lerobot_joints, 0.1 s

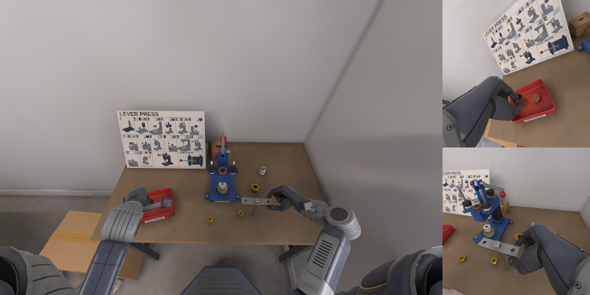R joints 64 -15 -26 111 44 -86 -23, 373 -181 137, 2 64 -77, 100 -3 0, 10, tips 16 30 124, 15 65 125, 6 45 62, -10 43 56, -22 42 51. L joints -31 -26 27 127 -11 -68 35, 359 269 141, 8 2 -100, -91 -41 -8, 0, tips 16 -42 124, 18 -55 126, 6 -46 63, -10 -43 56, -22 -42 51. Torso joints 653. Base. Head 0 49. Camera 109 1 752, 66 0 -75, 0 -100 0
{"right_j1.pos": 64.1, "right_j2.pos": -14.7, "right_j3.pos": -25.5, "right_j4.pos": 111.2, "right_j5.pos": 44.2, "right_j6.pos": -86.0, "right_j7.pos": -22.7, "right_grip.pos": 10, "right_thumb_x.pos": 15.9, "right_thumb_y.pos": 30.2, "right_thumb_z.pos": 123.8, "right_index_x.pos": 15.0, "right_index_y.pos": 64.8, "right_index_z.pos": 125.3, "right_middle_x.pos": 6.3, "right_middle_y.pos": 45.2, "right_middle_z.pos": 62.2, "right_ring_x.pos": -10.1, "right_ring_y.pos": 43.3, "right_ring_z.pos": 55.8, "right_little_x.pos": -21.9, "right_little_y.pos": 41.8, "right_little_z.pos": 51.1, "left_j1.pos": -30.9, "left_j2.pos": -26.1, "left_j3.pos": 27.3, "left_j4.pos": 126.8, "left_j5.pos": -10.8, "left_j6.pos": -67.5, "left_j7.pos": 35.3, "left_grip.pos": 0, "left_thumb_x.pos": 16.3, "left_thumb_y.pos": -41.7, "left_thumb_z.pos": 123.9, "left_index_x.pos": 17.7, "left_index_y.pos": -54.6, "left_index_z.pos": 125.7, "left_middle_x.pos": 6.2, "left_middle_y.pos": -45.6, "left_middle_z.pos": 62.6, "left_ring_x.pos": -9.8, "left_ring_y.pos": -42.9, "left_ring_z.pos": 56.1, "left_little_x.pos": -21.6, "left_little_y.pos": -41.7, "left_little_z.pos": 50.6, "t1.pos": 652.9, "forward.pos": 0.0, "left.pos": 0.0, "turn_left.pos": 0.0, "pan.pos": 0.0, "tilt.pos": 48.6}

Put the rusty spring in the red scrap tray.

{"right_j1.pos": 64.0, "right_j2.pos": -14.7, "right_j3.pos": -25.5, "right_j4.pos": 111.2, "right_j5.pos": 44.1, "right_j6.pos": -86.1, "right_j7.pos": -22.7, "right_grip.pos": 0, "right_thumb_x.pos": 18.2, "right_thumb_y.pos": 59.0, "right_thumb_z.pos": 111.9, "right_index_x.pos": 20.3, "right_index_y.pos": 37.2, "right_index_z.pos": 114.1, "right_middle_x.pos": 6.2, "right_middle_y.pos": 45.3, "right_middle_z.pos": 62.2, "right_ring_x.pos": -10.3, "right_ring_y.pos": 43.6, "right_ring_z.pos": 55.6, "right_little_x.pos": -21.3, "right_little_y.pos": 41.0, "right_little_z.pos": 51.4, "left_j1.pos": -30.7, "left_j2.pos": -20.7, "left_j3.pos": 36.3, "left_j4.pos": 117.2, "left_j5.pos": -4.3, "left_j6.pos": -61.0, "left_j7.pos": 25.9, "left_grip.pos": 0, "left_thumb_x.pos": 20.1, "left_thumb_y.pos": -56.1, "left_thumb_z.pos": 118.0, "left_index_x.pos": 18.8, "left_index_y.pos": -40.1, "left_index_z.pos": 119.6, "left_middle_x.pos": 6.2, "left_middle_y.pos": -45.2, "left_middle_z.pos": 62.9, "left_ring_x.pos": -10.0, "left_ring_y.pos": -42.3, "left_ring_z.pos": 55.9, "left_little_x.pos": -21.3, "left_little_y.pos": -41.7, "left_little_z.pos": 50.5, "t1.pos": 653.0, "forward.pos": 0.0, "left.pos": 0.1, "turn_left.pos": 0.0, "pan.pos": 0.1, "tilt.pos": 48.6}
